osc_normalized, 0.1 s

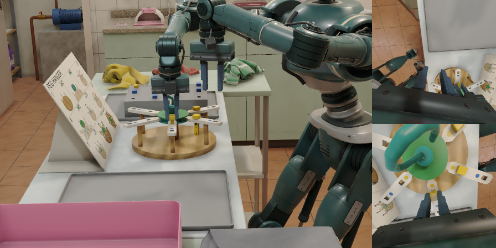R 496 -71 128, -1 -1 -100, -94 33 1, 17. L 441 123 259, 0 0 -100, 80 -60 0, 30. Base. Camera 1038 1613 697, -31 -89 -32, -94 34 -3

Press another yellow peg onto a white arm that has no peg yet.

[0.002, -0.004, -0.048, 0.000, 0.000, 0.000, 1.00, 0.000, 0.000, 0.000, 0.000, 0.000, 0.000, 0.45, 0.000, 0.000, 0.000]
